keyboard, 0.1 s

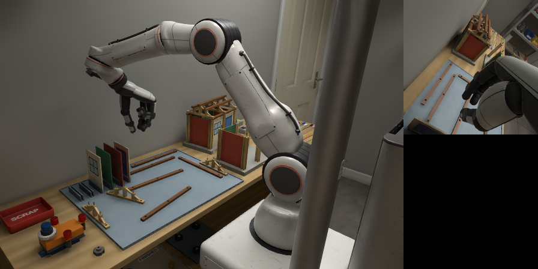R -229 397 1081, 1 100 1, 70 -1 72, 16, tips 21 47 177, 33 85 178, 9 85 177, -14 57 94, -30 56 84. Base. Camera 616, 1 36 93, 100 -4 0

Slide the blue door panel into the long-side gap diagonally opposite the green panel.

> a16 f7 s4 x1
